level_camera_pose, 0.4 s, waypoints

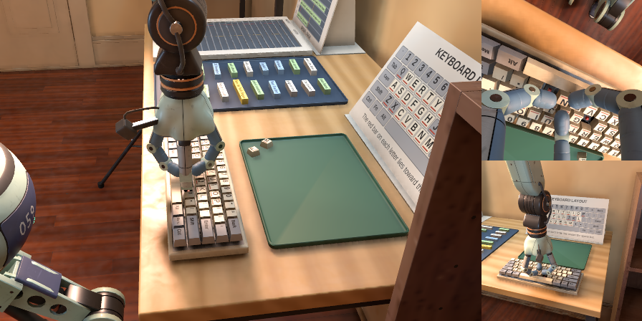R -77 442 619, 0 100 0, -9 0 100, 16, tips 0 -15 133, 14 8 132, -14 8 132. Base. Camera 480, 1 55 84, 100 -1 0
R481610405500600500491500600016t500500500i500500500m500500500 B500500500

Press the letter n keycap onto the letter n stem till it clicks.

R481611405500600500491500600002t500508500i494496500m506496500
